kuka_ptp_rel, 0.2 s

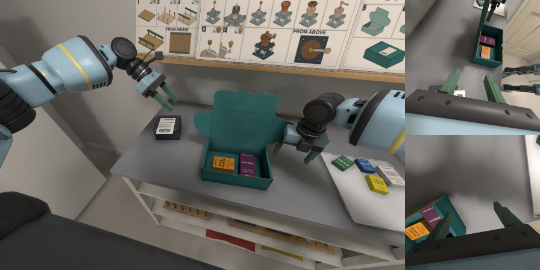R joints 121 35 -109 86 97 -76 57, 564 -216 100, 4 -2 -100, -13 -99 1, 93. L joints 120 46 -94 70 133 -76 -66, 598 239 235, 3 -67 -74, -100 -6 2, 55. Torso joints 448. Base. Head 14 44. Camera 169 19 516, 70 17 -69, 24 -97 0

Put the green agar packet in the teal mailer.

R: PTP_REL {A1 -0.55, A2 3.95, A3 -0.70, A4 -3.31, A5 -1.17, A6 0.47, A7 0.23}
L: PTP_REL {A1 -0.13, A2 -0.02, A3 -0.04, A4 0.02, A5 -0.01, A6 0.08, A7 -0.02}
